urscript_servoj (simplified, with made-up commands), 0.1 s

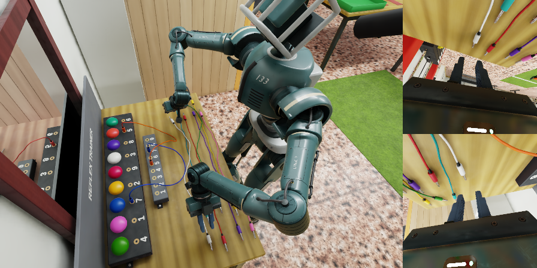R joints 87 39 -117 116 -121 97 -16, 399 -258 96, 18 -54 -82, 98 19 9, 25. L joints 86 55 -112 112 -119 97 -22, 398 360 103, 1 56 -83, -99 -8 -7, 25. Torso joints 441. Base. Camera 511 611 930, -20 -61 -76, -96 29 2
right: servoj([1.5211, 0.6821, -2.0382, 2.0330, -2.1128, 1.6954, -0.2713])
right: rq_move(197)
left: servoj([1.5022, 0.9633, -1.9619, 1.9579, -2.0822, 1.6916, -0.3824])
left: rq_move(197)
set_torso([0.441])
set_base([0.000, 0.000, 0.0000])

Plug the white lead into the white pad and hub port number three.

right: servoj([1.4590, 0.5707, -2.1081, 1.9544, -2.1600, 1.7513, -0.2743])
left: servoj([1.4312, 0.8742, -2.0325, 1.8775, -2.1659, 1.7222, -0.3786])
